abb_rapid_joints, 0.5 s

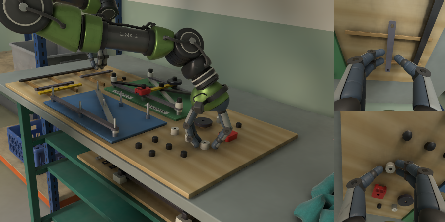R joints 25 6 75 -31 -51 -127, 485 -456 31, 1 0 -100, -44 90 0, 27, tips 0 -23 146, 12 21 147, -12 22 147. L joints -9 28 48 -40 -85 -74, 609 205 64, 0 1 -100, 1 100 1, 21, tips 0 20 146, 12 -18 146, -12 -18 147. Torso joints 817. Base. Camera -155 -964 429, 65 66 -37, 72 -69 4
T_ROB_R: MoveAbsJ [24.8,5.9,74.5,-31.0,-51.4,-127.4], vmax, fine, tool0;
T_ROB_R: g_MoveTo 27.2;
T_ROB_R: Set_thumb [0.0,-22.6,145.7];
T_ROB_R: Set_index [11.5,21.3,146.6];
T_ROB_R: Set_middle [-11.5,22.2,146.7];
T_ROB_L: MoveAbsJ [-9.5,27.9,48.5,-40.0,-85.3,-74.1], vmax, fine, tool0;
T_ROB_L: g_MoveTo 20.9;
T_ROB_L: Set_thumb [0.0,19.8,145.8];
T_ROB_L: Set_index [11.5,-18.2,146.4];
T_ROB_L: Set_middle [-11.5,-18.2,146.7];
Set_torso [816.9];
Set_base [0.0,0.0,0.0];

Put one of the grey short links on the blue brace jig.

T_ROB_R: MoveAbsJ [24.7,5.9,74.5,-31.1,-51.3,-127.3], vmax, fine, tool0;
T_ROB_R: g_MoveTo 15.1;
T_ROB_R: Set_thumb [0.0,-15.5,145.8];
T_ROB_R: Set_index [11.5,16.3,146.6];
T_ROB_R: Set_middle [-11.5,17.2,146.7];
T_ROB_L: g_MoveTo 20.7;
T_ROB_L: Set_thumb [0.0,19.7,145.9];
T_ROB_L: Set_index [11.5,-18.3,146.4];
T_ROB_L: Set_middle [-11.5,-18.3,146.7];
Set_base [0.0,0.1,0.0];
